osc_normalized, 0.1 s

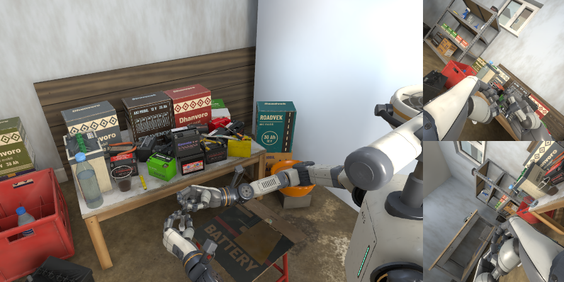R 566 -45 526, 29 95 13, 95 -30 8, 0, tips 17 37 105, 20 52 107, 7 44 67, -10 40 59, -21 40 54. L 566 -43 487, 17 -98 -8, -97 -15 -22, 10, tips 15 -34 124, 23 -60 125, 7 -59 125, -10 -43 56, -22 -42 51. Camera 300 516 1107, 25 -83 -51, -96 -27 -3

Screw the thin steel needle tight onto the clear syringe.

[0.015, 0.005, -0.011, 0.014, -0.001, -0.042, 0.99, 0.000, 0.000, 0.000, 0.000, 0.000, 0.000, 0.000, 0.000, -0.012, 0.000, 0.000, 0.000, -0.002, 0.005, -0.007, 0.015, 0.006, -0.007, 0.000, 0.000, 0.042, 1.00, 0.000, -0.006, 0.000, 0.000, 0.000, 0.000, 0.000, 0.000, 0.000, 0.000, 0.000, 0.000, 0.000, 0.000, 0.000]
